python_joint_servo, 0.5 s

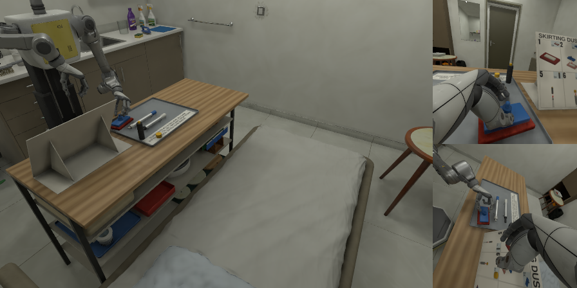R joints 83 76 -77 118 101 -61 -6, 578 -250 1124, -11 -24 -97, 41 87 -26, 36, tips 14 25 134, 25 76 136, 6 77 136, -11 78 131. L joints 3 12 -41 112 -10 -45 73, 544 -10 890, 26 -66 -71, -97 -17 -20, 39, tips 14 -23 134, 25 -78 136, 6 -78 135, -11 -44 71. Torso joints 810. Base. Camera 1726 -875 1630, -41 70 -58, 86 51 0
right.servo_j([1.446, 1.319, -1.342, 2.066, 1.755, -1.068, -0.098])
right.gripper.move(0.036)
right.move_thumb(0.014, 0.025, 0.134)
right.move_index(0.025, 0.076, 0.136)
right.move_middle(0.006, 0.077, 0.136)
right.move_ring(-0.011, 0.078, 0.131)
left.servo_j([0.044, 0.215, -0.718, 1.959, -0.179, -0.787, 1.266])
left.gripper.move(0.039)
left.move_thumb(0.014, -0.023, 0.134)
left.move_index(0.025, -0.078, 0.136)
left.move_middle(0.006, -0.078, 0.135)
left.move_ring(-0.011, -0.044, 0.071)
torso.move(0.810)
base.move(0.000, 0.000, 0.000)

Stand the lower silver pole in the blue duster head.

right.move_thumb(0.015, 0.025, 0.134)
right.move_middle(0.006, 0.076, 0.135)
left.servo_j([0.251, 0.304, -0.738, 2.043, -0.044, -1.151, 1.209])
left.gripper.move(0.038)
left.move_thumb(0.014, -0.024, 0.134)
left.move_index(0.026, -0.078, 0.136)
left.move_middle(0.006, -0.077, 0.136)
